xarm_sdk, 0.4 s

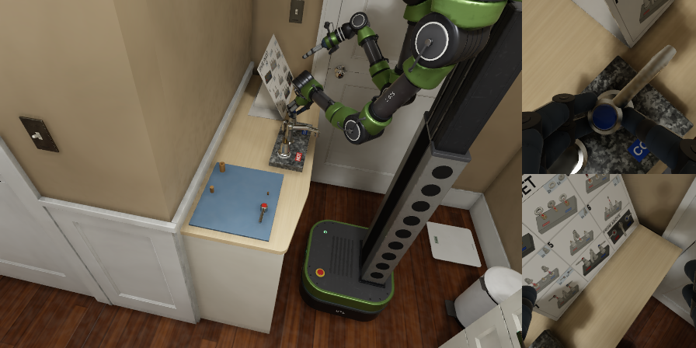R 390 -467 317, 46 -45 -77, -71 -71 0, 126, tips 0 -75 146, 12 74 147, -12 74 147. L 440 -234 124, 36 -22 -90, -76 -63 -15, 18, tips 0 17 144, 12 -18 146, -12 -18 146. Base. Camera 333 1028 988, 13 -69 -71, -97 -24 5
right.set_servo_cartesian([390.4, -467.1, 316.9, -179.9, -40.0, -44.9])
right.set_gripper_position(850)
right.move_thumb(0.0, -74.9, 145.6)
right.move_index(11.5, 73.7, 146.7)
right.move_middle(-11.5, 73.7, 146.7)
left.set_servo_cartesian([439.5, -233.7, 124.2, -170.6, -23.6, -54.2])
left.set_gripper_position(123)
left.move_thumb(0.0, 17.4, 143.8)
left.move_index(11.5, -18.4, 146.1)
left.move_middle(-11.5, -17.6, 146.4)
base.move(0.0, 0.0, 0.0)

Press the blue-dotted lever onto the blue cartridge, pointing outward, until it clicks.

right.set_servo_cartesian([390.2, -467.0, 317.0, -180.0, -40.0, -44.9])
right.move_index(11.5, 73.6, 146.8)
right.move_middle(-11.5, 73.6, 146.8)
left.set_servo_cartesian([439.5, -233.5, 108.9, -170.6, -23.5, -54.1])
left.set_gripper_position(22)
left.move_thumb(0.0, -15.8, 125.6)
left.move_index(11.5, 12.3, 130.4)
left.move_middle(-11.5, 13.2, 130.5)
base.move(0.0, -0.1, 0.0)
